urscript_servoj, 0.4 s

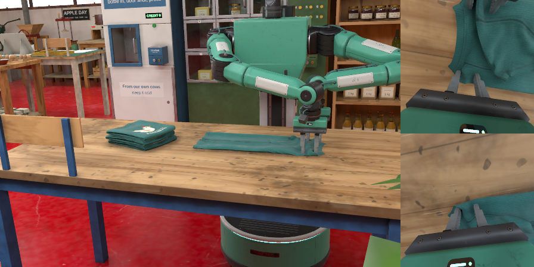R joints 81 -16 -98 54 -93 81 71, 577 220 16, -3 0 -100, 0 -100 0, 32. L joints 69 56 -90 130 64 -82 75, 432 223 16, 10 -1 -99, -1 -100 0, 33. Torso joints 595. Base. Camera 2071 340 532, -90 -32 -29, -32 95 -5
servoj([1.4073, -0.2816, -1.7149, 0.9415, -1.6149, 1.4094, 1.2389]) # right
rq_move(180) # right
servoj([1.2076, 0.9835, -1.5771, 2.2704, 1.1132, -1.4348, 1.3060]) # left
rq_move(179) # left
set_torso([0.595])
set_base([0.000, 0.000, 0.0000])

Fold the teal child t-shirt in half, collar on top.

servoj([1.4071, -0.2646, -1.7175, 0.9640, -1.6202, 1.4008, 1.2456]) # right
rq_move(203) # right
servoj([1.2024, 0.9704, -1.5778, 2.2668, 1.1072, -1.4332, 1.3158]) # left
rq_move(201) # left
set_base([0.000, 0.000, 0.0003])
